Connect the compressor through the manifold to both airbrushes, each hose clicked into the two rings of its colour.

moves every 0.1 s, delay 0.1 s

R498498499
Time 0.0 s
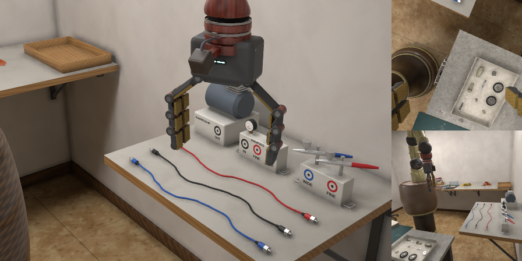C525 R515587420501600500591499459132e439446421

hold
B502499501
R499499500 B503497503
B505495505
B506494506
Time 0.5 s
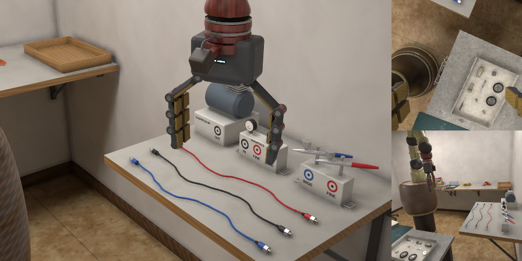C525 R516587421501600500591499459132e440446422

B507494506
B507494507
B507493507
B507493506
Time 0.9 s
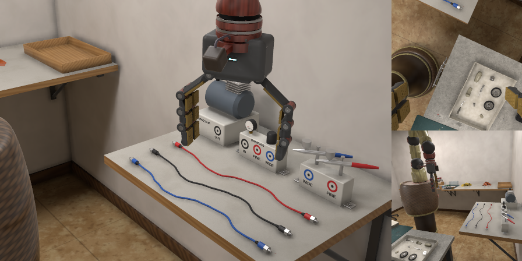C525 R519588424500600500592500461132e444446425

B507494505
B505496505
B504497504
hold
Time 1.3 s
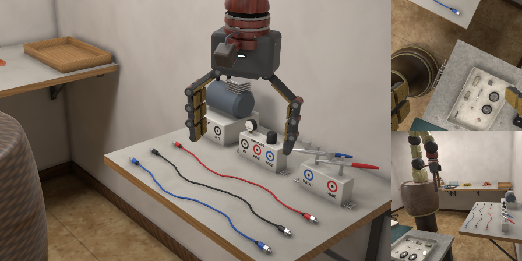C525 R522587428500600500593500463132e447446427

hold
R498498499
hold
hold
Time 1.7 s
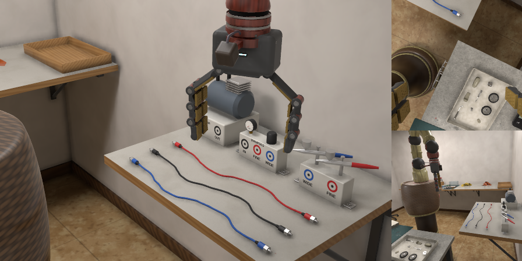C525 R523587429500600500593500463132e447445428

hold
hold
hold
R498498499
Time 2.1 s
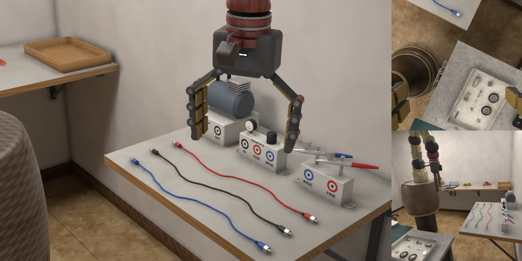C525 R523587430500600500593500463132e447446428

hold
hold
hold
hold
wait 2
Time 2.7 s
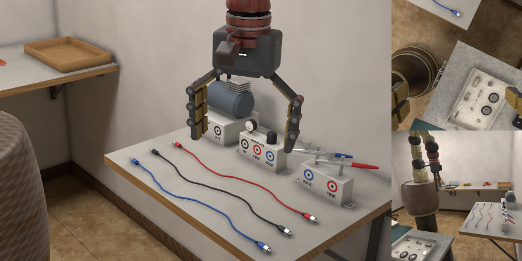C525 R523587429500600500593500463132e447446428

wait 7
B506501500
B515502500
B525504500
B532505500
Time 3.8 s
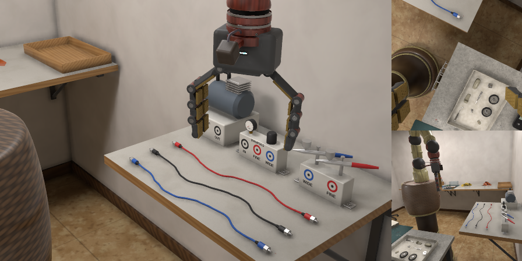C525 R524587432501600500593500463132e448446430

B535505500
B535505500
B530505500
B522503500
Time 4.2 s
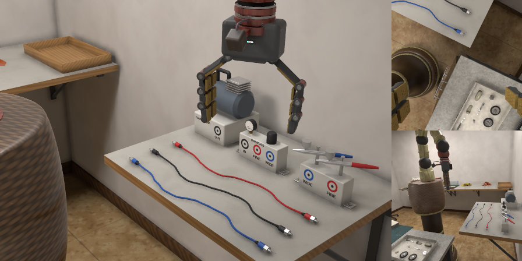C525 R527587448500600500593500463132e451446444

B511501500
hold
hold
hold
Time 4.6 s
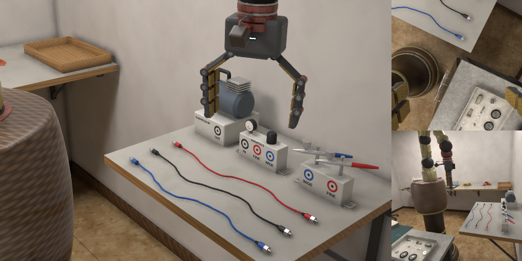C525 R528587451500600500593500463132e452445449

hold
hold
hold
hold
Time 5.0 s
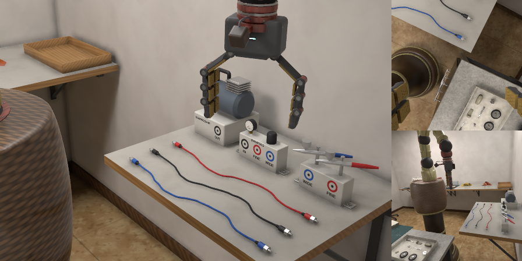C525 R528587452500600500593500463132e452446450

hold
R493505511500499500460
R488512525500498500460
R483518537500495500460
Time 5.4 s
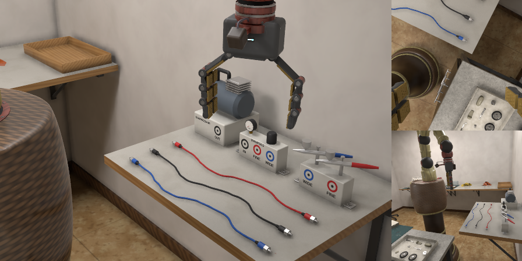C525 R527589455500600500593500464132e452446450

R481521543501492500500
R478525548501488500500
R478526549501486500500
R477526550501485500460
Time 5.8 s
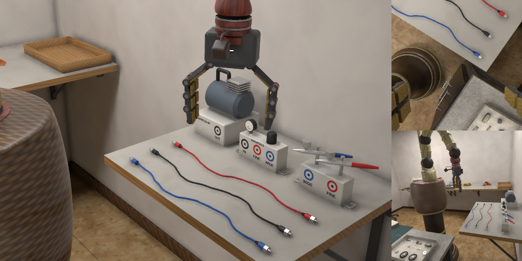C525 R519599474500600499597499477128e454448459

R477526550501485500460
R477526551501485500460
R477526551502486500460
R477526551502486500460
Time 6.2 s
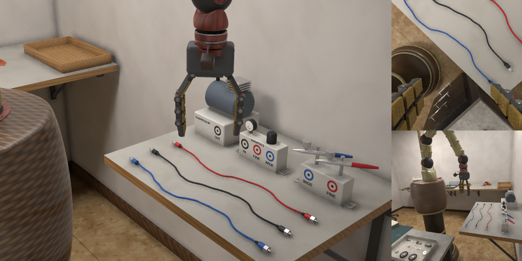C525 R510611495500600499600500498095e456454471

R477526551501485500460
R477527551501485500460
R477527552501485500460
R478526552502485500467
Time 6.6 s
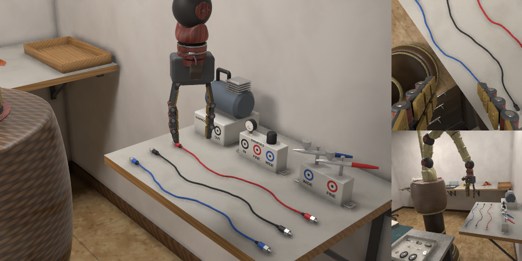C525 R500623517500600499598500519058e457462486

R478526551502485500500
R477526550501485500500
R477526551501485500500
R478526552501485500500
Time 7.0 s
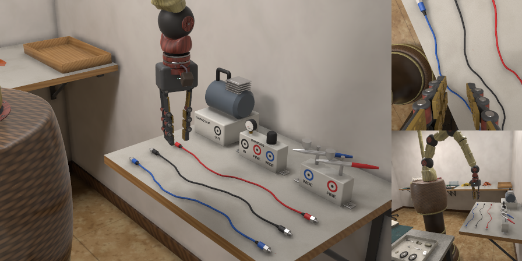C525 R491635539500600499592500540030e456472502

R478526552502485500500
R479526550502486500500
R480525548501487500500
R482521542501490500500
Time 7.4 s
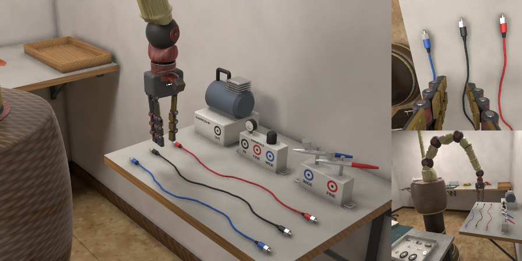C525 R482646560501600499582500558030e452483518

R485517535501494501500
R489512525
R493508517502499500500
R497503509
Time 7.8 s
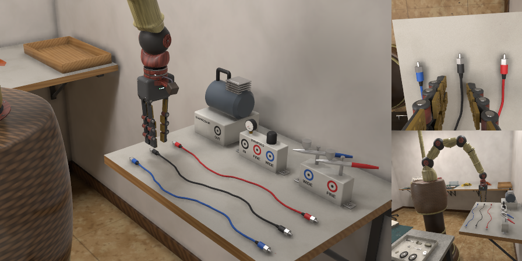C525 R476654574500600499577501564030e448493528

hold
hold
R500498499500500500500
hold
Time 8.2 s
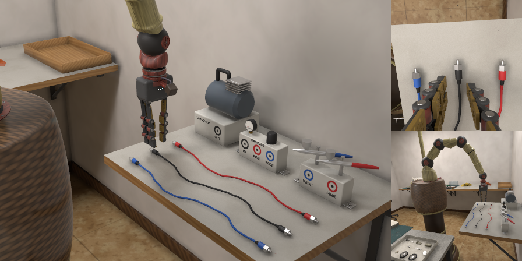C525 R475654576500600500577500564030e448495529

hold
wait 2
R500497498
hold
R500497498
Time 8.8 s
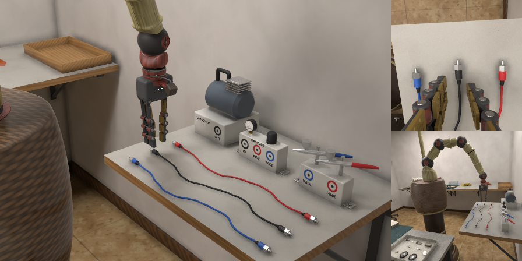C525 R475654576500600500577500564030e448495529

hold
hold
hold
R499508503
R499518505500499500500
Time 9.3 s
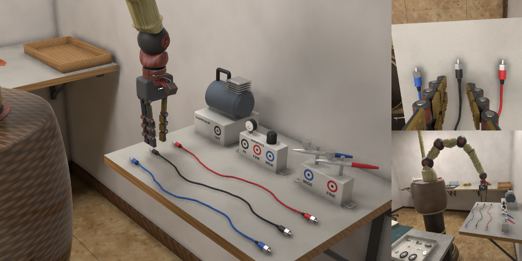C525 R475654575500600500577500564030e448494529

R498524504
R499521503
R499515500
R500510499
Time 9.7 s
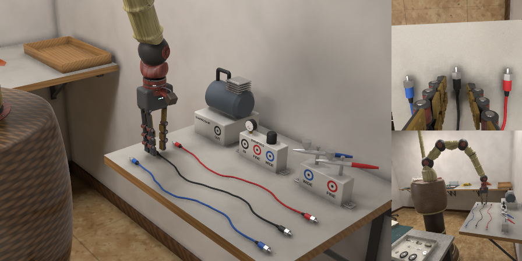C525 R475663578500600499576500565030e449502532

hold
R499502498
hold
hold
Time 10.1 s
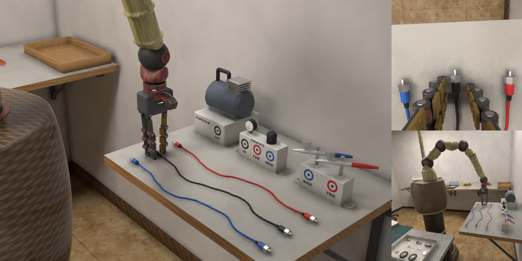C525 R475665578500600500576500565029e449505533

R499500498500500500490
R499499498500500500490
R499499498500500500490
hold
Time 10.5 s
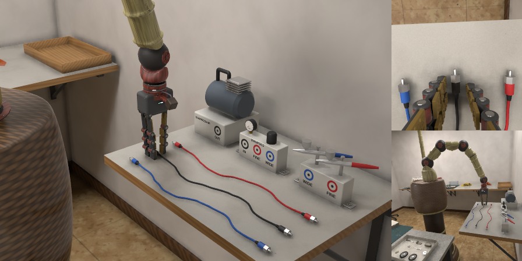C525 R475665578500600500576500565030e449504533

hold
R499499499500500500490
R499498499500500500477
hold
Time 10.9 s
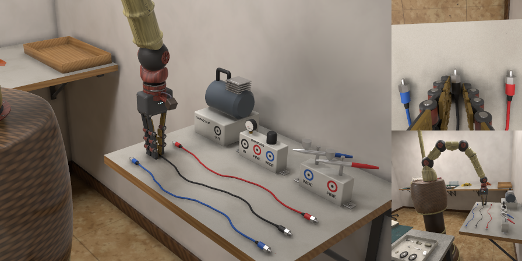C525 R475665578500600500576500565017e449504533

hold
R500497499
R500491499
R500483499500501500500
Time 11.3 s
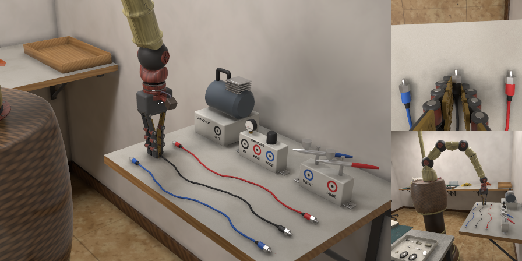C525 R475665578500600500576500565012e449504533

R503476500500508500500
R506475500500517500500
R511478500500523501500
R515485501500526501500
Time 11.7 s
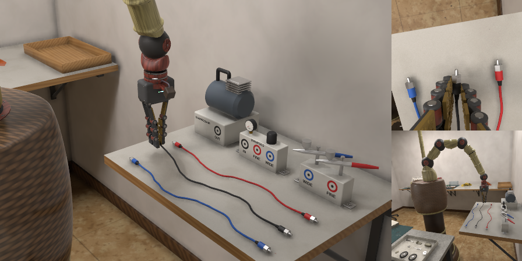C525 R476657578501600501583499555011e448498531

R519490503500527500500
R520494503499527500500
R521495502499527500500
R521495502500527499500
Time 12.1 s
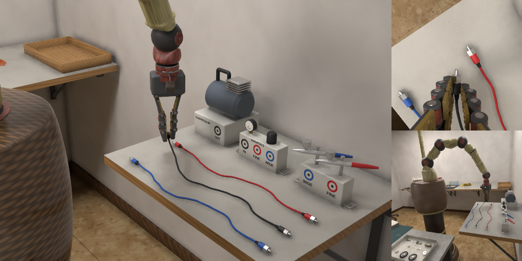C525 R485653580499600500599501515011e452497529

R520495501500526499500
R520494502500526499500
R520496502500527500500
R520497503500527500500
